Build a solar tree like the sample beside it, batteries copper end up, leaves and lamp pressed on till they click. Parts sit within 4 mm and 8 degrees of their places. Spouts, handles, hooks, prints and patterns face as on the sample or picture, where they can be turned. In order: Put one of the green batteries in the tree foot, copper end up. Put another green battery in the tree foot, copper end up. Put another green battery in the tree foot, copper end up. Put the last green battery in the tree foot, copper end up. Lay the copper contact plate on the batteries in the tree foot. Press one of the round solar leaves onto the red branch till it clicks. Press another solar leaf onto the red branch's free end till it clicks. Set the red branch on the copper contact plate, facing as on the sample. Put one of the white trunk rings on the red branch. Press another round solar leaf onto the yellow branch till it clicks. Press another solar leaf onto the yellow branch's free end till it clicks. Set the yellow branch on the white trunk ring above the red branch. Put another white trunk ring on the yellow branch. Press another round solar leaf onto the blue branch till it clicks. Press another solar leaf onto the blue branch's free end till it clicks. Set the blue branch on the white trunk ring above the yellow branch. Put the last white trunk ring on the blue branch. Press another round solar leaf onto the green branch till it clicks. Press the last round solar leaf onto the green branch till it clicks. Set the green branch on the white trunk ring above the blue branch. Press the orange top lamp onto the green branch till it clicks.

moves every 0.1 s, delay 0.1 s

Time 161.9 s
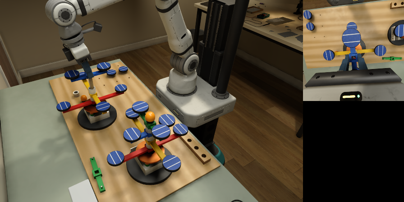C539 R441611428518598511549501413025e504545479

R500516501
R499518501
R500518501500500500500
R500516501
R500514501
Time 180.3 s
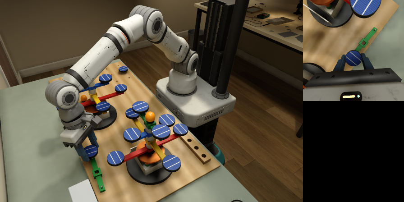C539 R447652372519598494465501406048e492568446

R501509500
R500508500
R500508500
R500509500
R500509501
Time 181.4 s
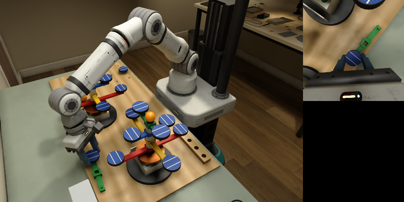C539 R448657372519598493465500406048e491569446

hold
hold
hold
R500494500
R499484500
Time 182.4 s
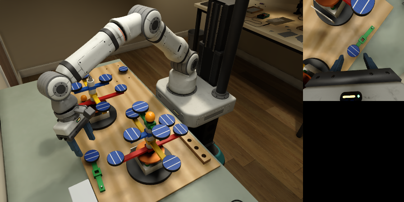C539 R443639376522597492464501407062e491565451

R500456537499501496500
R504462542499501496500
R508466546499502496500
R511471549499502496500
R513475551499501496500
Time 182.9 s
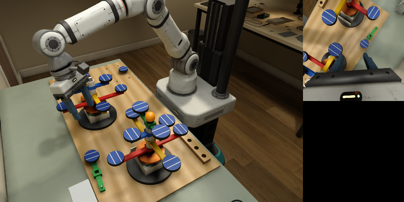C539 R444619396528595489461500408062e497552468

R513480553499501496500
R514484554499502496500
R514489555499502496500
R514492555499501497500
R513497556499501497500
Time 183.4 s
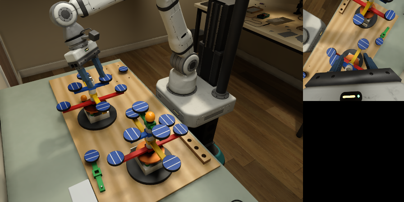C539 R451610424534593485459500409062e509542486

R512502556499501496500
R510507556499502496500
R509511556499502496500
R508515555499501496500
R505520554499501497500
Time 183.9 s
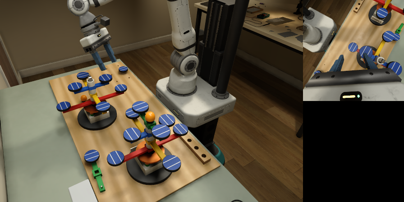C539 R457612453540590481456500410062e519538498

R502525552499501497500
R501528550499501496500
R500531548499501496500
R498534547499502497500
R498535547500502497500
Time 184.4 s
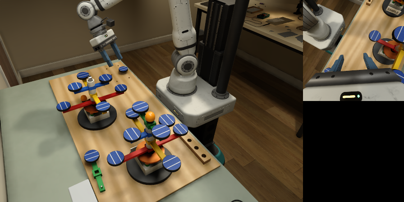C539 R458626478545586477454500411062e516538502

R498535546499501496500
R499535546499501497500
R500534547499501497500
R503529545499501497500
R505523541499501497500
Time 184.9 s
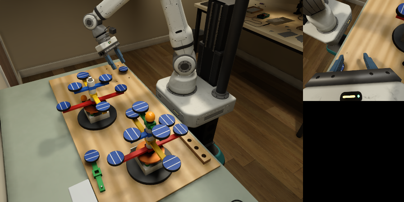C539 R458643502549583473451500413062e504542509

R506517533500501498500
R506511525
R504506516500500499500
hold
hold
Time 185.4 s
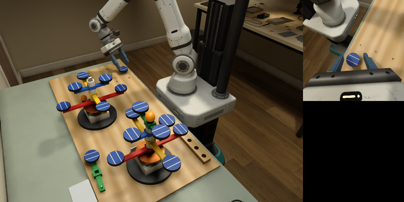C539 R461650516552581471450500413062e501543514

hold
hold
R499506500
R499513500
R500516500
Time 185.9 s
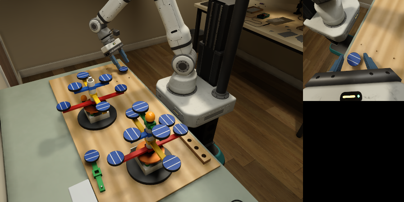C539 R461652516552581471450501413062e499544515

R500514500
R500511500
R500507500
R500503500
hold
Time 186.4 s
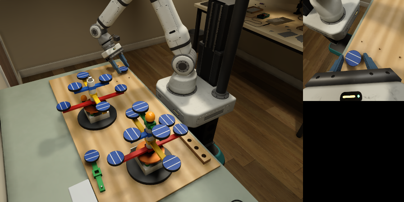C539 R461657516552580471450501413062e496545515

hold
hold
R500500500500500500460
R500500500500500500460
R500500500500500500460
R500500500500500500460
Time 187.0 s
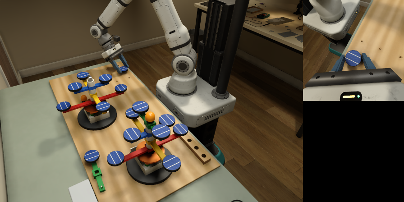C539 R461658516552581471450501413049e496546515

R500500500500500500490
R500500500500500500490
R501494500500500500490
R501485500
R504473495
R510464488
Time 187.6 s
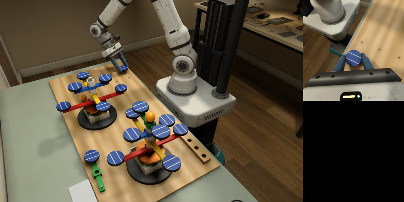C539 R461654516552581471450501413048e500544514

R516460478500501500500
R521461470
R522465463
R521470458
R519474454500501499500
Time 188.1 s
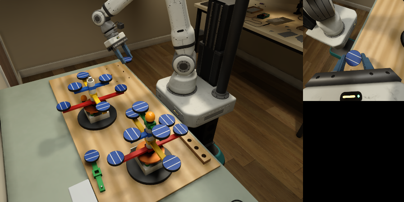C539 R470635502551581471449501414048e520537506

R516476452
R513478450499501500500
R509480448
R506482446499501500500
R502484446499502499500
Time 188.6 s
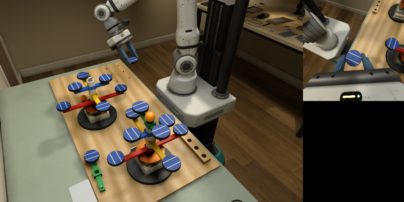C539 R477623476551581471449501414048e532536503

R499486445
R495488445
R492490444499501500500
R490492444
R488493444
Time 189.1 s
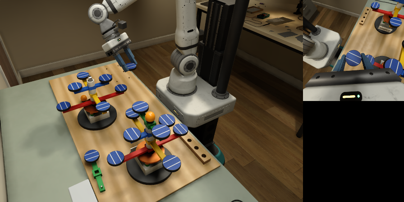C539 R475617448550581470447501415047e526537499

R485495444499502500500
R482497445
R481499446
R480501446
R479503446500501500500
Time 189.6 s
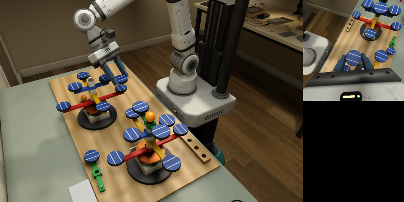C539 R468615421550581469446501416048e512541486

R478505446
R478508446499502501500
R478511447
R479514448
R481518448500501500500
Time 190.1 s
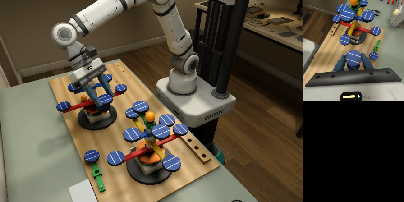C539 R457618394549581469445501416048e497551469

R484521448
R488525449499502500500
R493530451
R500535454
R507538458500501500500
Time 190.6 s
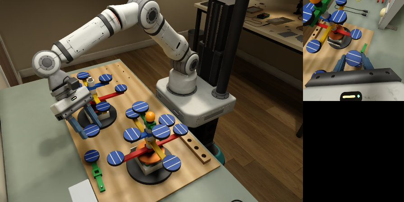C539 R452630368549581468444501417048e487567451

R512538464
R516534472
R516527480
R514520487
R508512493
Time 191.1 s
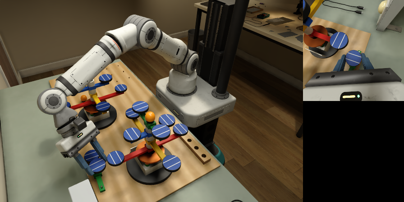C539 R459647353549581468443501418048e488575442

hold
R501501500500501500500
hold
hold
R500501492500503500500
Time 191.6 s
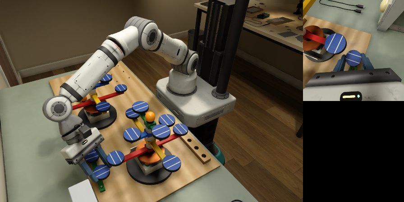C539 R460649352548581467442501418048e488575442

R500503485500507500500
R500504483500507500500
R500504487499506500500
R499506493
R500509498
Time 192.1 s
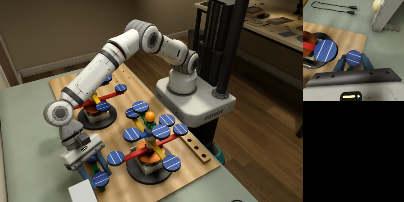C539 R460651345545581462435501424048e488578439

R500509500
R500508500
R500508500
R500509500
R501511500
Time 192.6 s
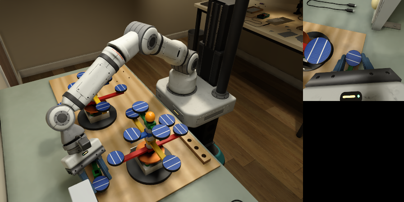C539 R460656345545581462435501424048e488579438

R500510501
R501506500
R500501500
hold
R501500500501500501500
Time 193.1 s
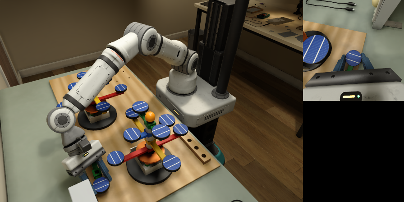C539 R460656345545581462435501424048e488579438

hold
hold
hold
R500501500500500500514
hold
hold
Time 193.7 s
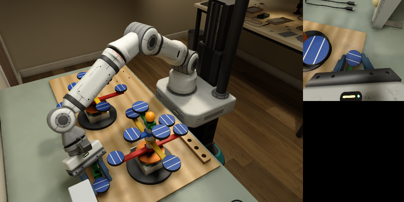C539 R460656345544581462435500424051e488579438

R500500500
hold
hold
R500498500
R500492500
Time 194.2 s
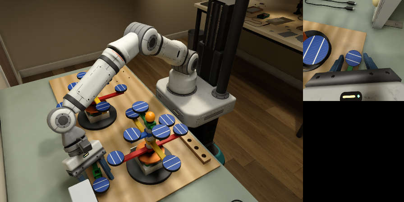C539 R460656345544581462435500424062e488579438

R499485501500501500500
R494486506502506502500
R489491510504511504500
R487493513505514505500
R488493515505514505500
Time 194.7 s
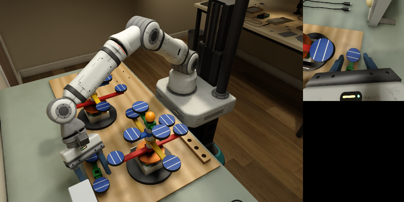C539 R457651349536585461425501433062e490573442

R491493517506515504500
R494493518506515504500
R497496517506513504500
R499498514505511503500
R500502509504508502500
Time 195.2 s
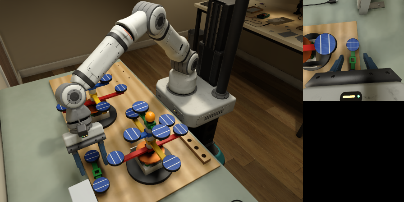C539 R454648357520590462412500453062e496564449

R500505505503506501500
R500504502
hold
hold
R500508500500500501476
R500517500
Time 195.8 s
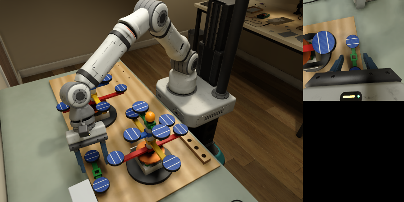C539 R454650358517592464409501458062e496563449

R500521500
R500519500
R500514501
R500509501
R500503500
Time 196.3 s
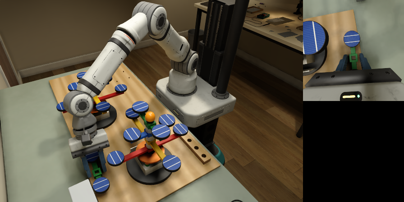C539 R454659358517592464409500458038e495565447

R500501500
hold
hold
R500500500500500500462
hold
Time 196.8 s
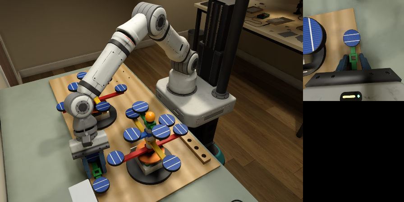C539 R454659358517592464409500458036e495565447

hold
hold
hold
hold
R500494500
R500485501
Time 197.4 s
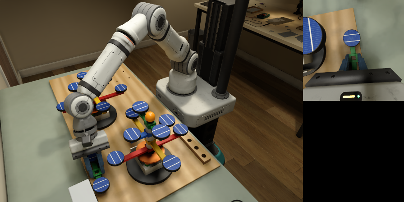C539 R454659358517592464409500458025e495565447

R496473505
R491464511500499500500
R486459518
R484457524500498500500
R483458529
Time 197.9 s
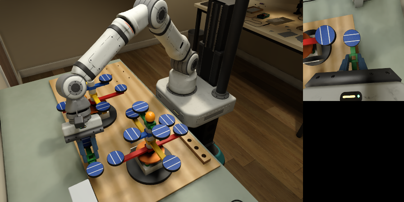C539 R449641365517592464410500457025e496559455

R483460532
R484462534500499499500
R486463536500498500500
R487464538
R489465539501498500500
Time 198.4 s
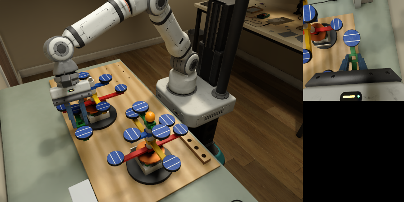C539 R440621383518591464411500455025e498552467

R491466540
R493468541
R497469543500499500500
R499470545500498500500
R501473546
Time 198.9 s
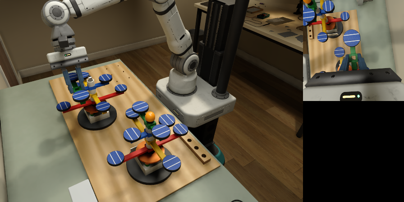C539 R437605404519591464412500453025e503545479

R504477548501498500500
R507486545
R509497539
R508507528500499500500
R505513516
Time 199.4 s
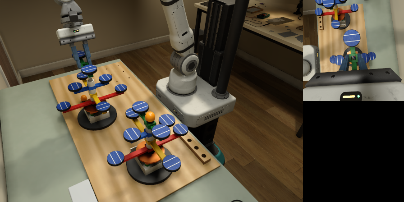C539 R441600425520592465413500451025e511540490

R502513507
R500508501
hold
hold
R500507500500499500500
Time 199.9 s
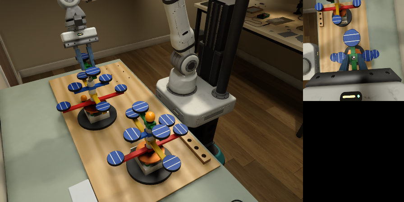C539 R441603427520592465413500450025e512540491

R500514500
R500515500
R500512500
R500510501
R500511500
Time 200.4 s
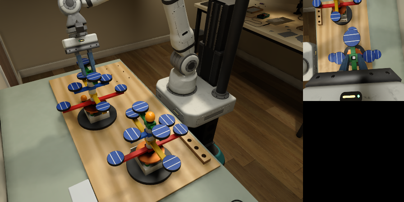C539 R441610427520592465414500450025e511540490

R500510500
R500509500
R500507500
R500505500
hold
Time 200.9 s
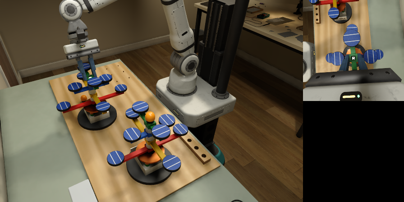C539 R441614427520592465414500450025e510541490

hold
R500500500500500500515
hold
hold
hold
R500499500
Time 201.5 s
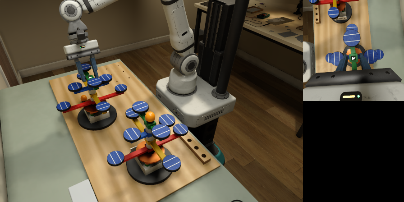C539 R441614427520592465414500450040e510541490

R500491502500500499500
R498482507499500499500
R491475518497500498500
R485475530495500497500
R477483538494500496500
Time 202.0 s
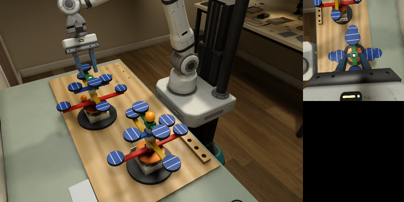C539 R439607432522590463414501450040e510540492

R473495541494499496500
R472511540494499496500
R474524537494500496500
R478533535494500497500
R483538532494500497500
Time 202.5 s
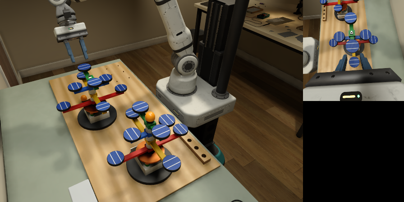C539 R426610452529584453414501449040e498544497

R489543528494500496500
R493547521494500496500
R498550507494500496500
R501549492495500497500
R502543482495500497500
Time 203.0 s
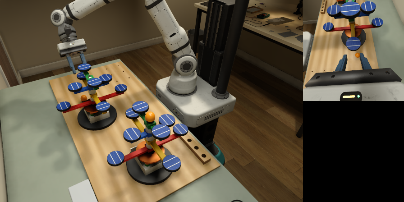C539 R422633462534575444414501449040e485550500

R501534479496500498500
R500524482497500498500
R500516486498500499500
R500509492
hold
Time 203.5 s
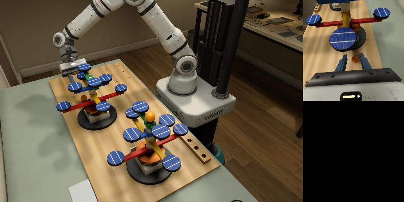C539 R422648453537571440414501449040e478555497

hold
hold
R500508501
R500517501
R500521500
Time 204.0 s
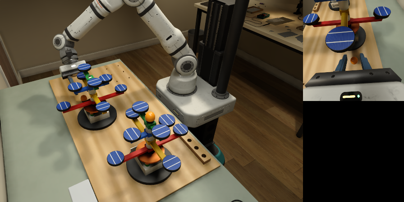C539 R422650453537571440414501449040e477556497

R500519500
R500514500
R500509500
R500504500
hold
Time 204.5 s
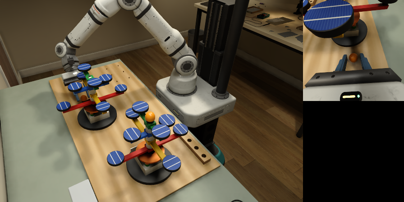C539 R422658453537571440414501449040e474559497

hold
hold
R500500500500500500460
hold
hold
hold
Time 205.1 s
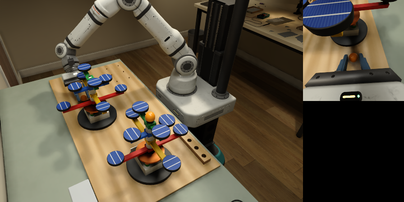C539 R422658453537571440414501449027e474559497

hold
hold
R500495501
R498487503
R493476506
R485467508
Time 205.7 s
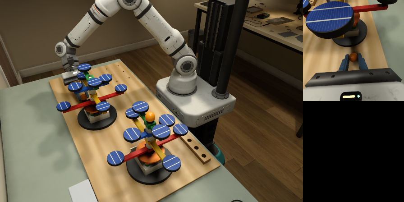C539 R421655454537571440414501449026e476558497

R479462504
R477459494
R479458483
R484458475
R491459470
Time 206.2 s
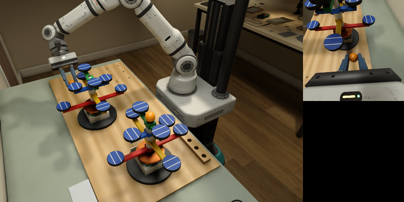C539 R411635451537571440414501449026e476558496

R498460467500501500500
R506461467
R514462468
R523464472
R531467476
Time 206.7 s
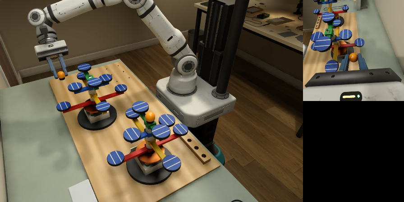C539 R413615434536571440414501449026e483553490

R537470481
R542474486
R543481492
R541488497
R532495500
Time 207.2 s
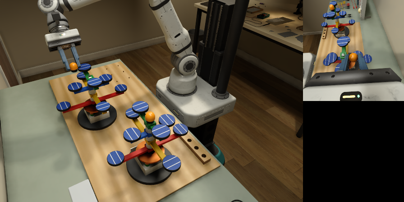C539 R433602427536571440414501450026e501543492

R522503501500500500500
R513506501
hold
hold
hold
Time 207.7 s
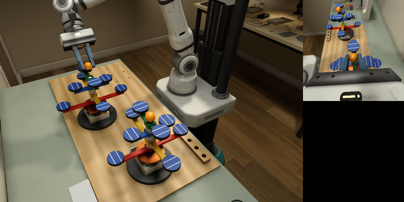C539 R441602427536571440414501450026e507541493

hold
R500506500
R499513500
R499514500
R500510501
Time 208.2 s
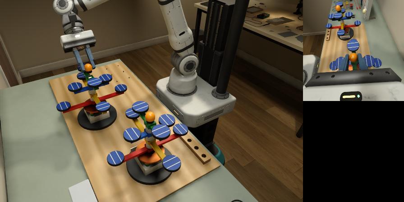C539 R441606427536571440414501450026e506542493

R500507501
R500507500
R500508500
R500510500
hold
